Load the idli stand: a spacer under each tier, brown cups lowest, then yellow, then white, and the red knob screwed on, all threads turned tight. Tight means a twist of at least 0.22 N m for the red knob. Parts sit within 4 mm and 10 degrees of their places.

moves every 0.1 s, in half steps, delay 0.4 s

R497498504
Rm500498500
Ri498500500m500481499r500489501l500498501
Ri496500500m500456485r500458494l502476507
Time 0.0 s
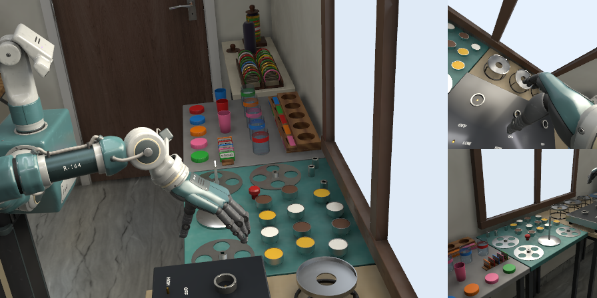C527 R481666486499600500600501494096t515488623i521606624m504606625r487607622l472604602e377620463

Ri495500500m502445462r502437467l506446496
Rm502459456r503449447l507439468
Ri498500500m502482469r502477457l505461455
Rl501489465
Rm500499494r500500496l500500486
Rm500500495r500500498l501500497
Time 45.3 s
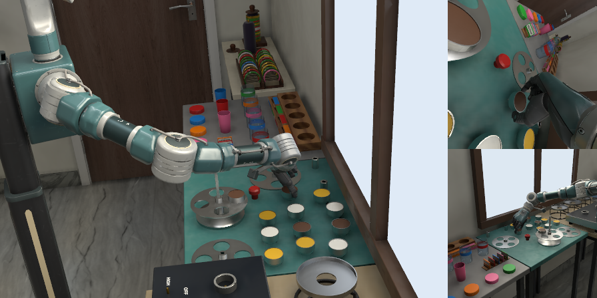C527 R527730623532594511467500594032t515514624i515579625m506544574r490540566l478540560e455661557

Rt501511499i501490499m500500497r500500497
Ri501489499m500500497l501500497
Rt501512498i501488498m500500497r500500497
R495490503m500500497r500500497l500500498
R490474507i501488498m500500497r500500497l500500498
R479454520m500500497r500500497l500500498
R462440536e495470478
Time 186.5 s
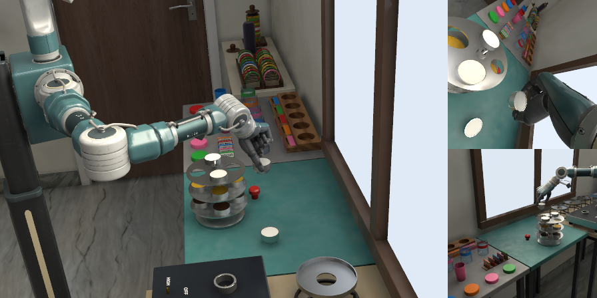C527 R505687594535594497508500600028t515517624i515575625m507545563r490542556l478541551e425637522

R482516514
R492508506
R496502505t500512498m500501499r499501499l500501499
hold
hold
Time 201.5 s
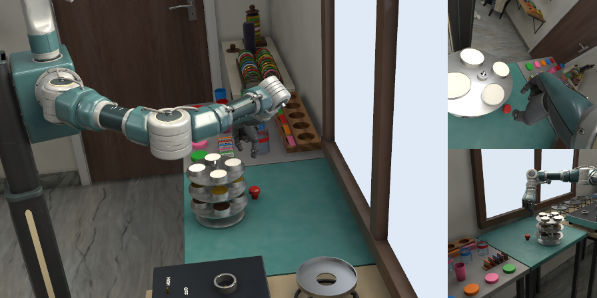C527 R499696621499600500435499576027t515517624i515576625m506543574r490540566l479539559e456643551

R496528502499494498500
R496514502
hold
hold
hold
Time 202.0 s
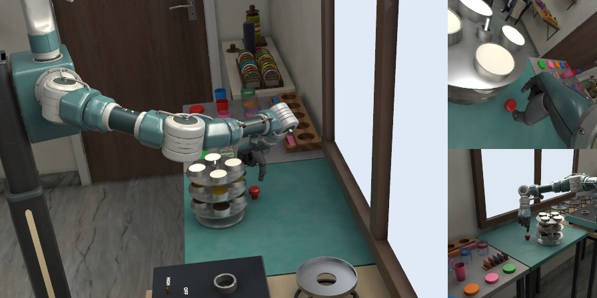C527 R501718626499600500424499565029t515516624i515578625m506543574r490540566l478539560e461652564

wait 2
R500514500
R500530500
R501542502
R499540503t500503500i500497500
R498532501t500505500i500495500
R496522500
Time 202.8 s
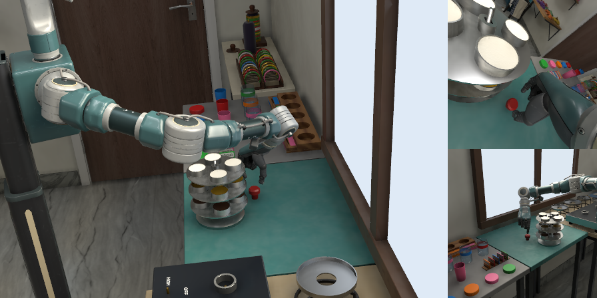C527 R501721626500600500424500565029t515516624i515578625m506543574r490540566l478539560e461653565

R498510501t500504500i500495500
Rt500504500i500495500
Ri500495500
Rt500503500i500495500
Rt500504500i500495500
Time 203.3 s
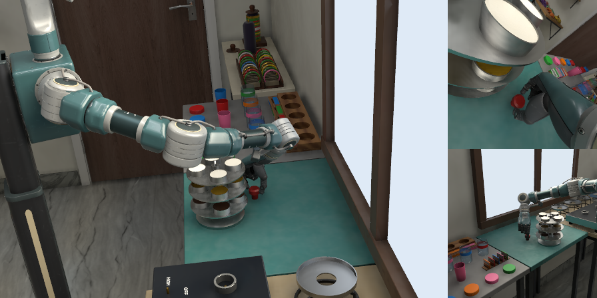C527 R501729626500600500424500565023t515520624i515573625m506543574r490540566l478539560e461658568

Rt500503499i500496499r500500499
Rt500509498i501491497m500500498r500500497l501500498
Rt501515496i502486495m500500497
Rt501516496i502486496m500500497r500500497l501501497
R496488500i502486496m500500497r500500497
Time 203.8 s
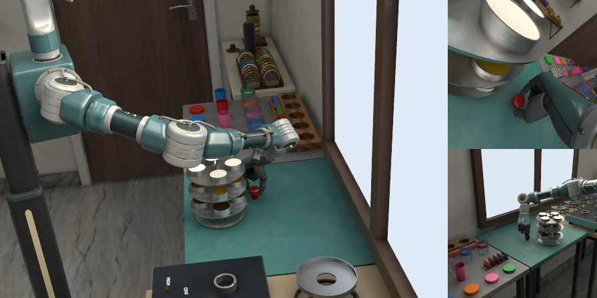C527 R502729627500600500424500565017t515523625i515568626m506543574r490540566l478539560e461658568

R496468500m500500497r500500497l501500498
R493440504500502500500m500500497r500500497l500500498e501470484
R489412508500506500500m500500497r500500497l500500498e498458474
R477388517500510500500e497450468
R464376521500512500500m500500497r500501497l500501498
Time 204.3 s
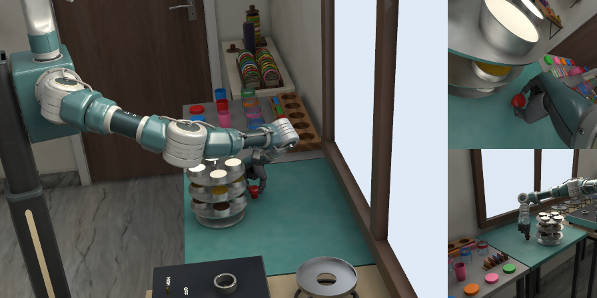C527 R501728626500600500424500565016t515524624i516567625m507543570r490540562l479540556e461658568

R449374527500514500500
R432378529500516500500m500500497l500501498
R421392521500516500500e478460453
R417410505501516502500m500501498r500501499l500501498e474462450
R426434480501514502500
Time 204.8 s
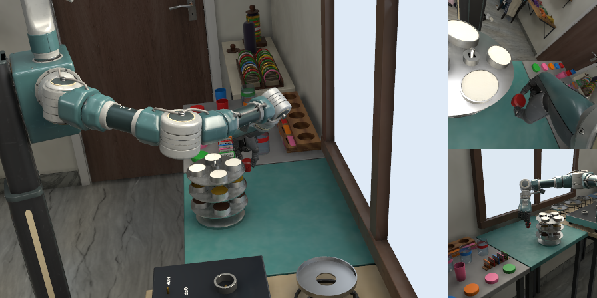C527 R497704630500600500428500570016t515524624i516567625m507543566r490541558l478541553e460648560

R440456450501512502500
R463474425501510502500m500501500r499501499
R483492407501510502500
R496502414
R503510437500504500500
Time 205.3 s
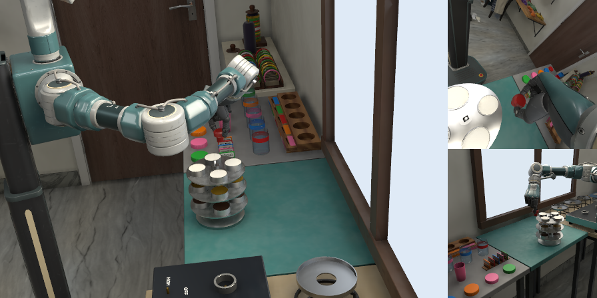C527 R479681630501600500438501578016t515524624i516567625m507544563r490542556l478542551e454638548

R505510466
R503508485498502501500
hold
hold
hold
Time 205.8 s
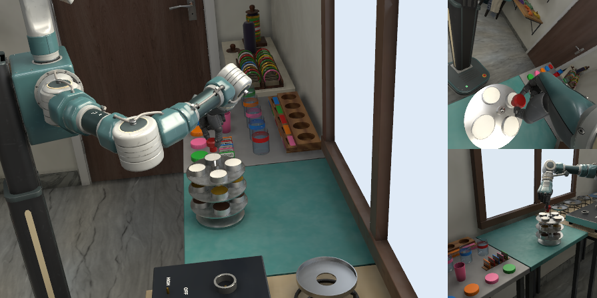C527 R476680611500600501443500582016t515524624i516567625m507545563r490543556l478542551e441638533

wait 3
R496498497499500498500
R497500495497500499500
R497502490497500499500
R497502490
R496502488
R497502490
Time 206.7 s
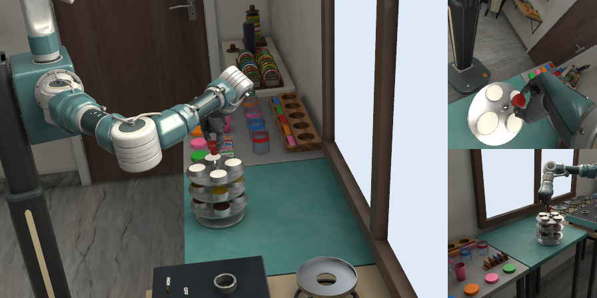C527 R476681610500600500443500582016t515524624i516567625m507545563r490543556l478542551e440638532

R497504490498500501500
R496506493
R497508495
R496508497
R497510499
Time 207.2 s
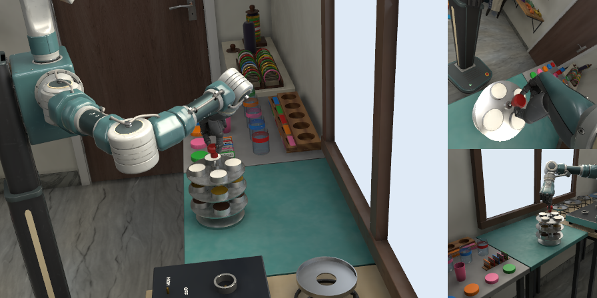C527 R476682607500600499443501582016t515524624i516567625m507545563r490543556l478542551e439638531

R496510502
R498510501
R498508501
R498508501
R496506502
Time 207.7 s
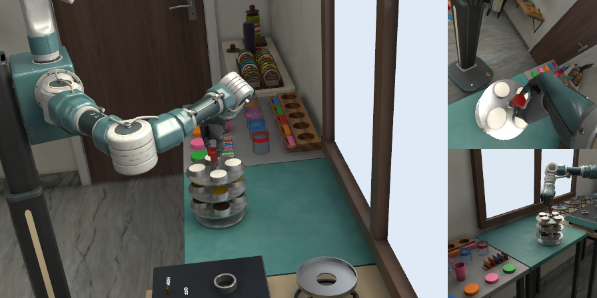C527 R476684605500600498443501582016t515524624i516567625m507545563r490543556l478542551e438639531

R496504502
hold
hold
R497500499500504500500
R497500499499524498500t502513497i501487497
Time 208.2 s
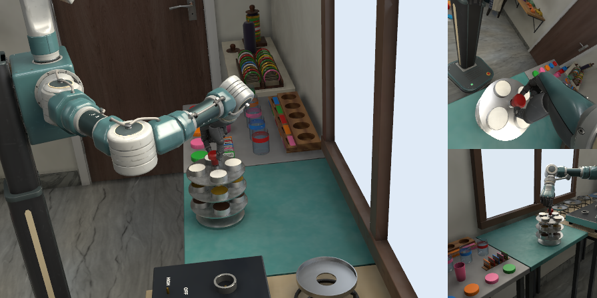C527 R476686606500600498443501582016t515525624i515567625m507545563r490543556l478542551e438639531

R497500499499548498500t502512497i501488497
R497500499501574497500t502512498
R498500501501592497500t502511498i502488497
R496500500501600497500
R496500502501602497500i502489498
R496500502502602499500t502510498
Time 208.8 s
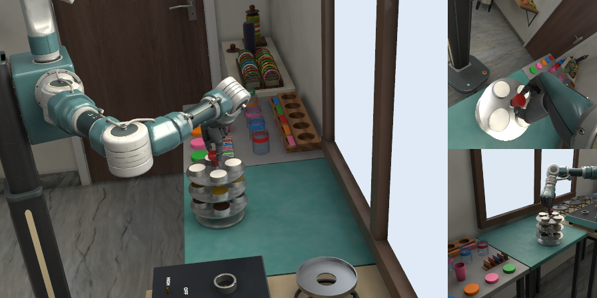C527 R476686605500600498456502590016t515525624i515568625m507545563r490543556l478542551e435639528

R496502502500602500500
R495502503499602498500
R495500503499602498500
R496500502501602497500
R497502504501602497500
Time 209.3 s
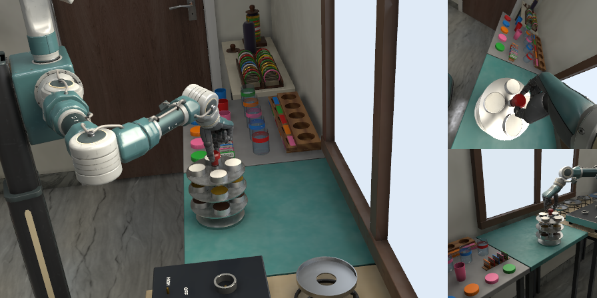C527 R476686605500600498537502593016t515525624i515568625m507545563r490543556l478542551e420637519

R497500504499602498500
R497500504499602498500
R497500504499602498500
R497500504498590496500
R497500504499574498500t503509498i501491498
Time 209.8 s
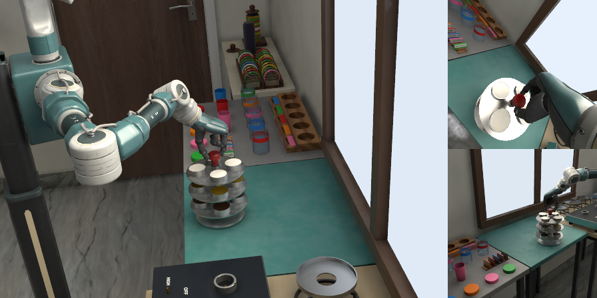C527 R476686605500600499595501532016t515525624i515568625m507545563r490543556l478542551e422638521

R497500504499548498500t501504499i500496499
R497500504500524500500t501500500i500501500
Rt501499500
R496498502t501498500i500502500
Rt501498500i500502500
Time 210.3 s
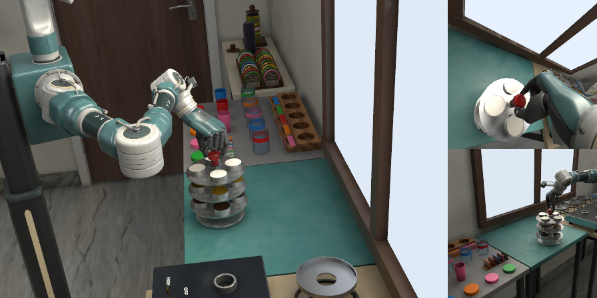C527 R476686605501600500590499456017t514524624i515567625m507545563r490543556l478542551e442643535

Rt501496500i501505500m500500501
Rt501494500i500508500m500499505r500497503l500499501
Ri500506500m500498507r500498506l501498505
Rm500499508r500499505l500498504
R496500502500490500500m500500506r500500503l501498506
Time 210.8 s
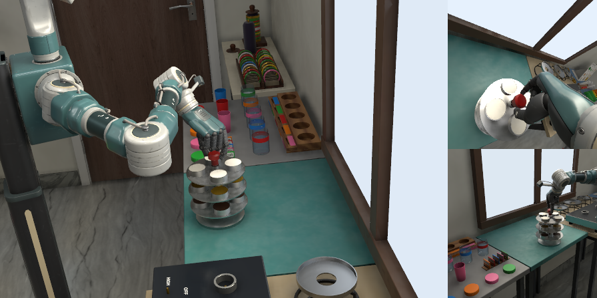C527 R476686605500600500585500447021t514522624i515571626m507545563r490543556l478542551e445644537

R497500499500468500500r500500502
R496500497500440500500r500500502l501500504
R496500497500410500500m500500501r500500502
R496498502500392500500r500500502
R499498503502386499500r500500502
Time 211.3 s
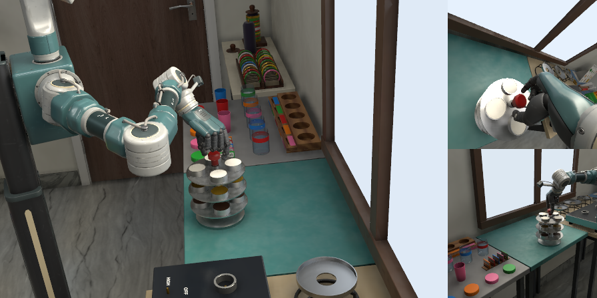C527 R476687605500600500587500451029t515516624i515577626m507544573r490540561l478539556e445644537

R499498503502390499500r500500502
R499498503502398499500
R499498503502404499500
R501496502502408499500
R501498502502408499500
